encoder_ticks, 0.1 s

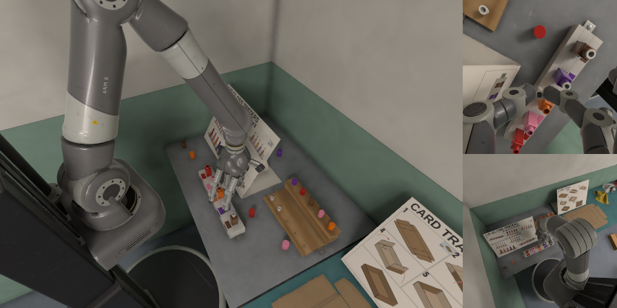R joints -10 22 -27 134 7 35 133, 410 -105 134, -5 -2 -100, -99 -15 5, 8, tips 0 -18 175, 30 95 176, 0 14 177, -30 95 176. Torso joints 807. Base. Camera 47 -483 831, 47 51 -72, 71 -70 -3
1937,2295,1740,3572,2123,2445,3557,8,0,-18,175,30,95,176,0,14,177,-30,95,176,807,0,0,2048

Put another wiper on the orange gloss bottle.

1877,2275,1745,3619,2132,2417,3609,0,0,-10,172,30,95,176,0,1,172,-30,95,176,807,0,0,2048
